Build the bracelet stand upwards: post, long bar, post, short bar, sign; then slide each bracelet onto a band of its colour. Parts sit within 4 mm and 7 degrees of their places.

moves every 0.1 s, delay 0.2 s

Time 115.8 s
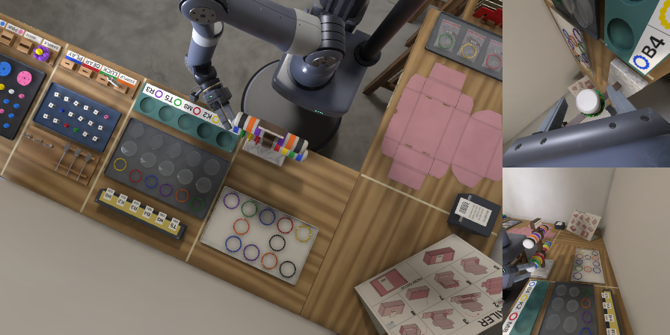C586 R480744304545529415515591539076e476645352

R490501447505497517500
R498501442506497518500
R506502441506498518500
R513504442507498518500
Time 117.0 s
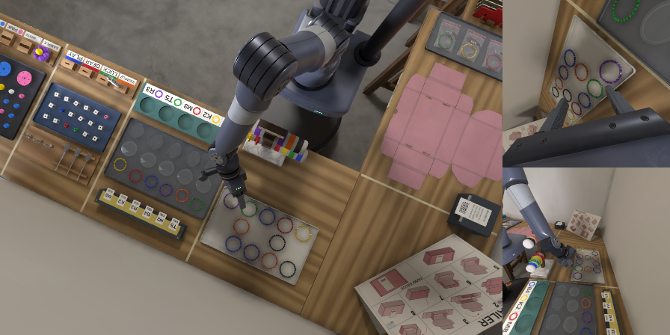C586 R491752237507579439452556567072e515631302

R543512475509507523500
R542511478509508524500
R541510480509507523500
R538509485508506520500
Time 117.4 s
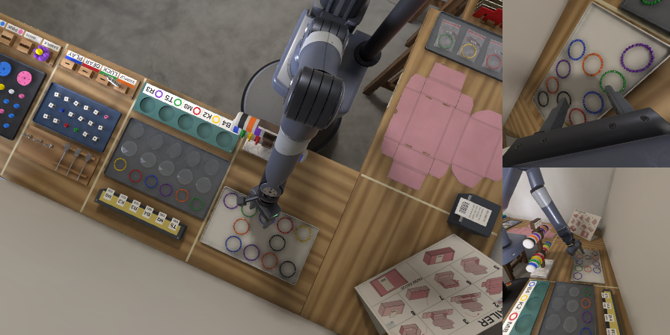C586 R510757224474584452445528579072e538635288

R533510490507506516500
R523510494505504511500
R514510498503502506500
R505506500501501503500
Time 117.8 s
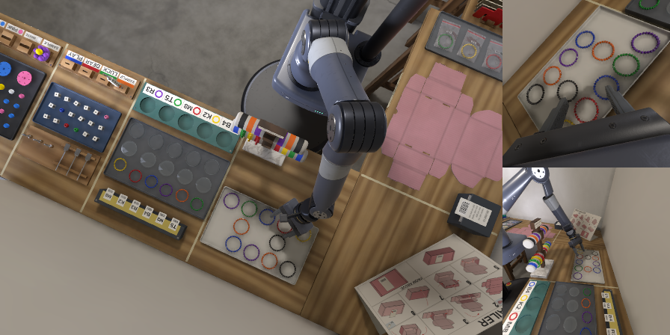C586 R526762217448578466448503586072e556644279

hold
hold
hold
hold
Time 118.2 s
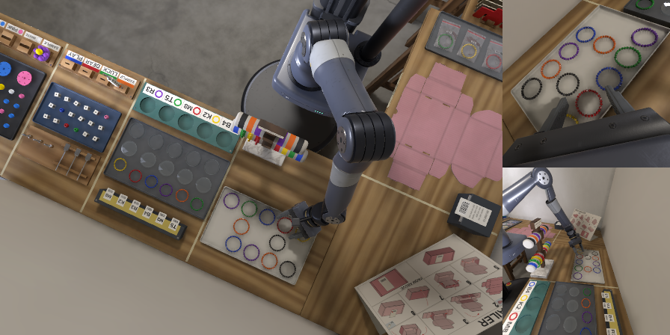C586 R528765216444577468449500586072e558647278

hold
R498498502
hold
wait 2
R501506500
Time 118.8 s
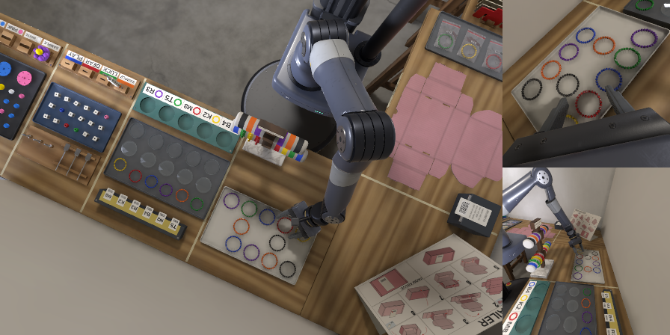C586 R528764217445577468449500586072e557646278

R502513498499501500500
R502516498
R501515500
R501512501
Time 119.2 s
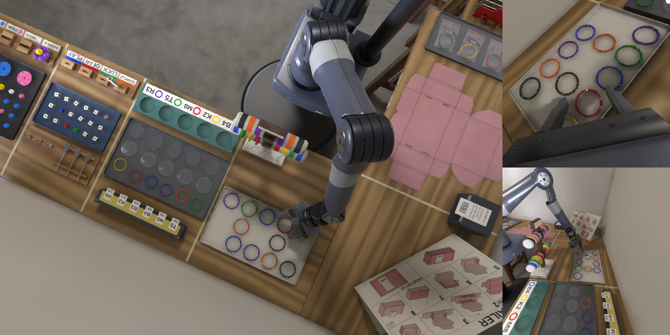C586 R528768216444576468450500587072e558650276

R500509501
R500504501
R499501501
hold
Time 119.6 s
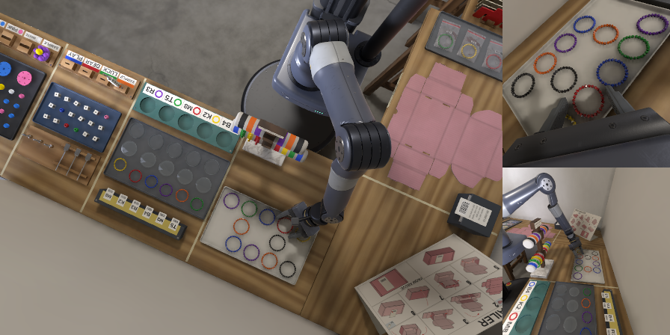C586 R529773216444576468450500587072e558654274

R499500501500500500486
hold
hold
hold
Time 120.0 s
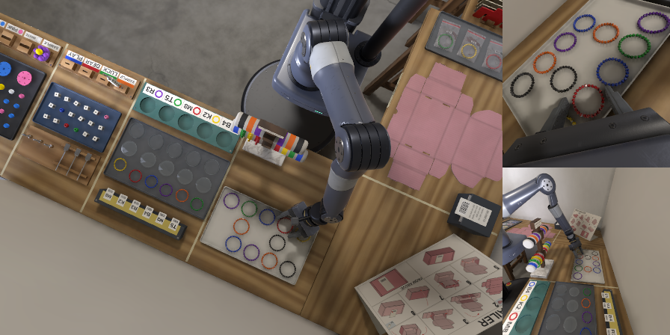C586 R529773215444576467450501587063e558654274

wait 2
R500490502501499500500
R500481505502498501500
R503479511507495504500
R507482519512492508500
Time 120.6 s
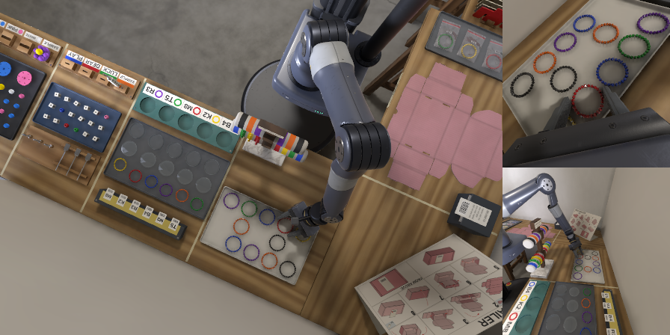C586 R529771216444577467449500586062e558650276

R510484526516489511500
R511486530519487512500
R511487531521486512500
R512487531521486513500
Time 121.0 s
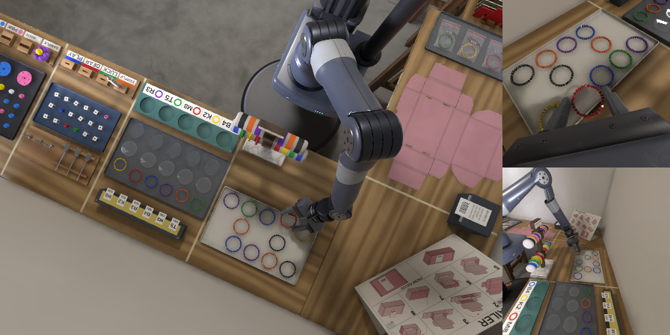C586 R532763225439575474439477576062e563645280

R512487531521487513500
R512487531521487513500
R511488531521487512500
R511488531521486512500
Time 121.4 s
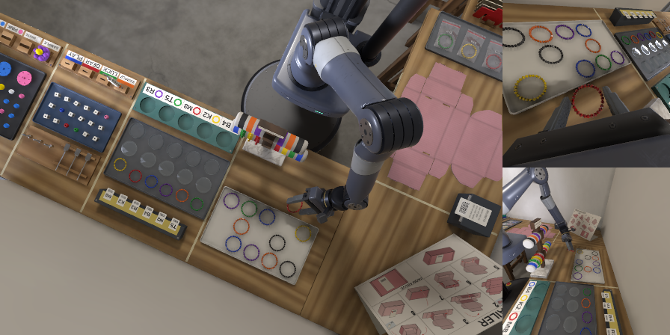C586 R538758238429569484434444549062e571642284

R511488530521487512500
R511487530521487513500
R511487530521487513500
R511488530521487512500
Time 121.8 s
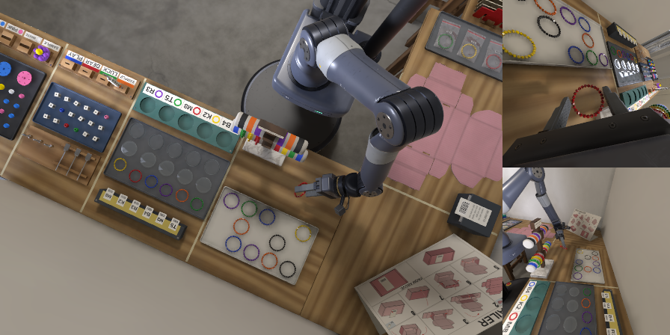C586 R544753251420559489440422514062e579640288

R510488529521487512500
R509488528520487512500
R508489527519487512500
R505490525518489510500
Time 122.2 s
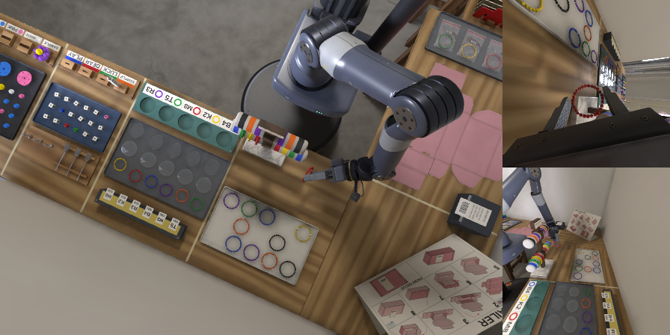C586 R549747265412546488459413471062e588640293

R499492520513493508500
R494495514508496505500
R495498507
hold
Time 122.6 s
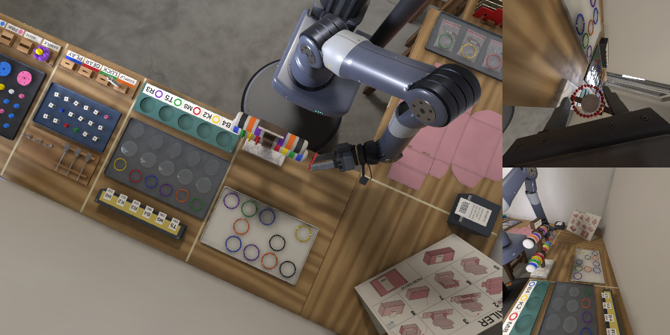C586 R550744273409538485474417451062e593640297

R499500500500500500500
hold
R498500501
R494500502
R490500503500499500500
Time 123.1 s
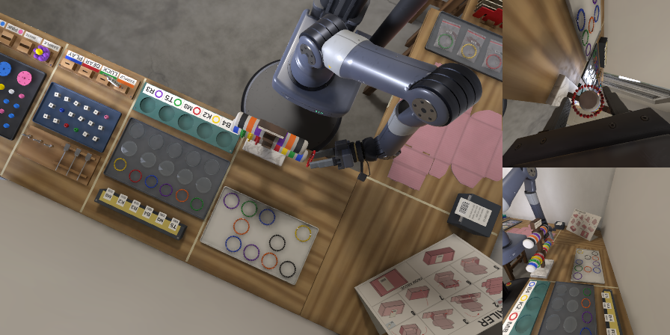C586 R549744274408537485475418449062e593640297

R488500504
R487500506
R485500507
R484500507
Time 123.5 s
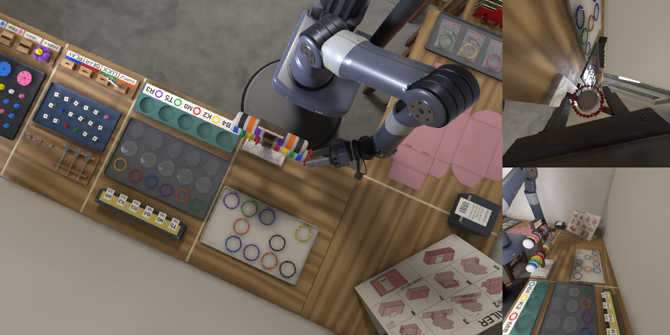C586 R545744275408537484476418449062e591639296

R481500509
R479499510
R478499510
R477500511
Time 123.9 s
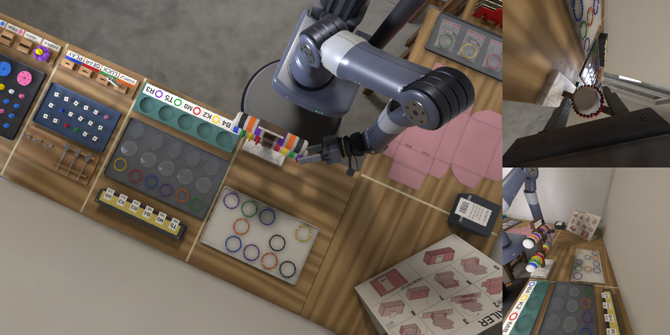C586 R538745279408537484476418449062e588639294

R477500511
R478500510
R480499509
R484499508
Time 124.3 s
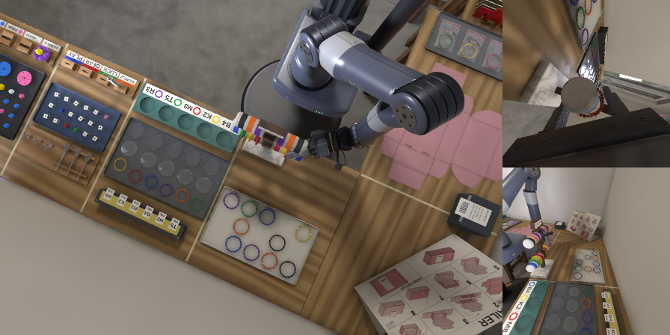C586 R528745283408537484476418449062e582639291

R490500505
hold
hold
R500499501
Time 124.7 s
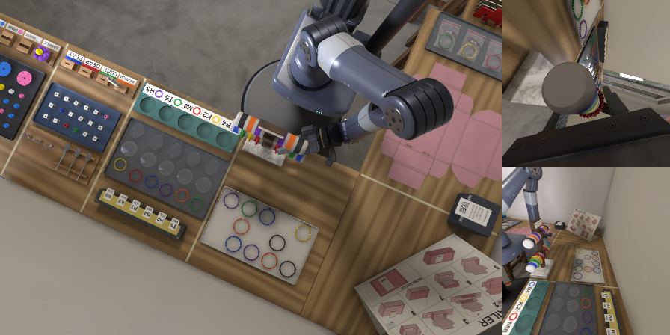C586 R523745286408537484476418449062e579639290

R500499501500500499514
hold
R499500501
hold
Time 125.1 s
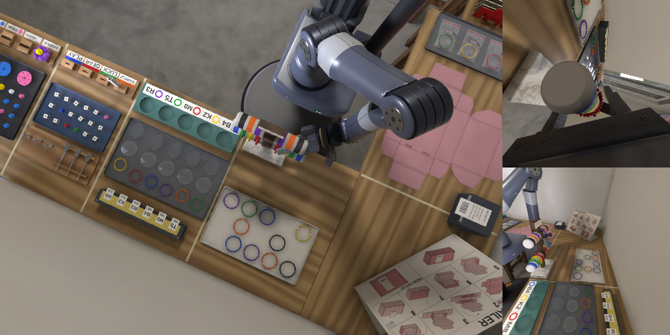C586 R523744286409538484475418449076e579638290

R501500500
R509500496
R519500492
R526499489
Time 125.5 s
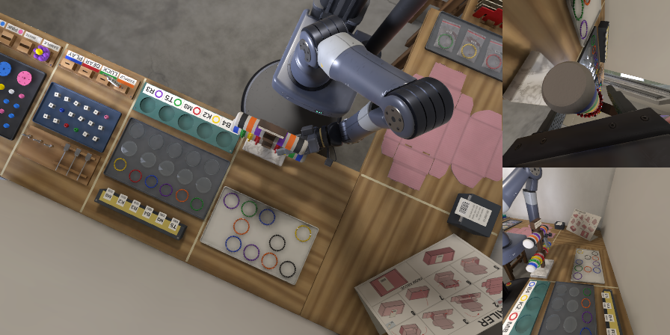C586 R525745285409538484475418449076e580638291

R530499487
R531500486
R530500486
R526501485497501499500
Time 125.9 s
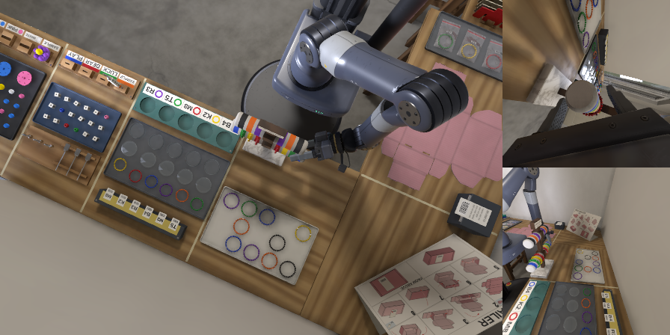C586 R537744279409538484475418449076e588638295

R522503483494504497500
R514505478489508494500
R506506474484511491496
R501507471480513489500
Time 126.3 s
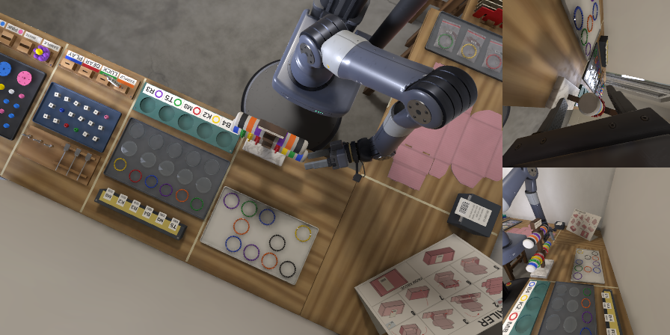C586 R547746271410540486468415458076e590640295

R500508469479513489500
R499508469479514489500
R499508469479514489500
R499508469479513489500
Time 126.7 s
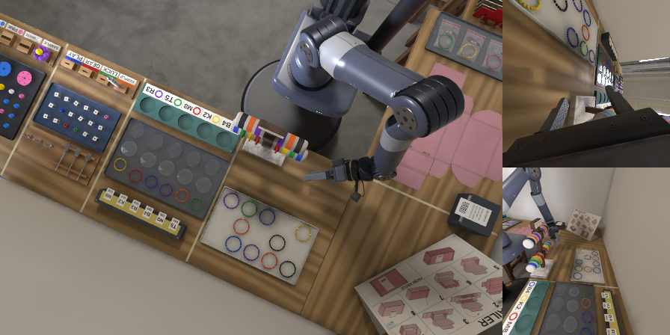C586 R548749257415551491449414494072e584640290

R499509469479513489500
R499508468479514488500
R498508468480514488500
R498508468479514489500
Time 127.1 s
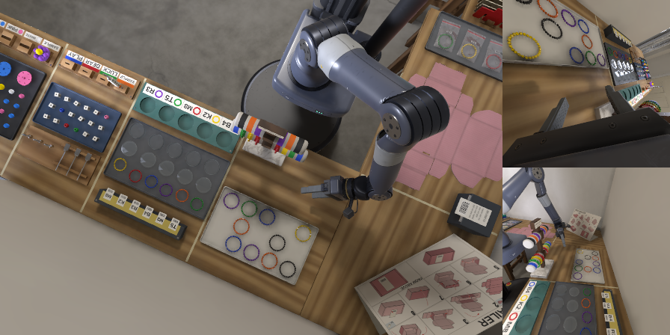C586 R547753241423563490438430536072e578642286

R499508468479513489500
R499508468480513489500
R498508468480514489500
R498509467479514489500
